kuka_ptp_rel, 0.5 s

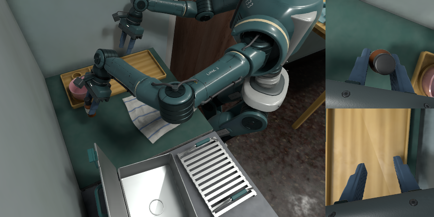R joints 61 -18 -40 47 38 -83 -26, 566 151 917, 15 39 -91, 94 -35 0, 44. L joints 85 70 -96 92 -120 79 -90, 497 504 922, 20 41 -89, 88 -47 -1, 30. Torso joints 401. Base. Camera 71 859 1617, 22 -55 -80, -89 -44 6

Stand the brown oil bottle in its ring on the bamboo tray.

L: PTP_REL {A1 -0.60, A2 -14.71, A3 1.87, A4 -13.30, A5 2.42, A6 -7.86, A7 -18.50}
L: GRIP(0.9)
